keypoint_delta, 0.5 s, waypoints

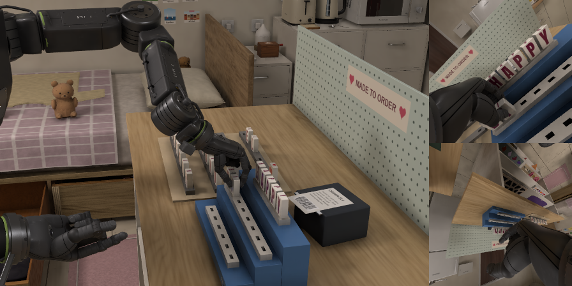R -134 401 649, 96 -26 13, 10 71 70, 29, tips 12 11 104, 12 68 105, 5 37 62, -9 34 56, -18 33 50. L 46 526 1056, 17 99 3, -96 17 -20, 7, tips 12 -31 103, 20 -51 105, 4 -51 104, -8 -35 48, -19 -35 44. Base. Camera 627, 0 38 92, 100 -1 0

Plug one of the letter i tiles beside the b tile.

R503501501500497496501503503t500500500i500500500m500500499r500500500l500500500 L502502502503498502489502498t509457467i495525488m500523487r500499499l500499500 B500500500
